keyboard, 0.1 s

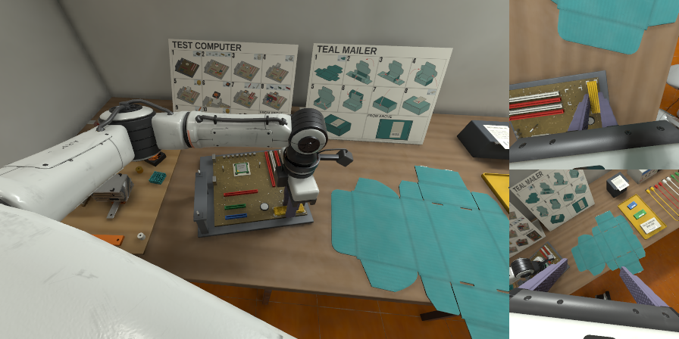R 320 141 110, 15 90 40, 71 19 -68, 128. L 91 499 288, 0 100 0, 14 0 -99, 21. Base. Camera 532, 0 77 64, 100 0 0

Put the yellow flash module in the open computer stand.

L> x21
